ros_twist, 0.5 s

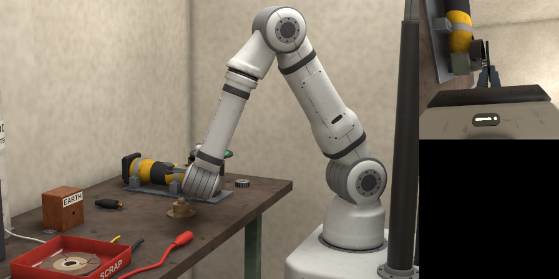R 421 61 961, 39 -92 0, 0 0 100, 6. Camera -270 1374 1313, 46 -87 -20, -89 -47 0

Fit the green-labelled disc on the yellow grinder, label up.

twist: {linear: {x: -0.001, y: 0.000, z: -0.037}, angular: {x: 0.00, y: 0.00, z: 0.00}}
gripper: {position: 0.000}
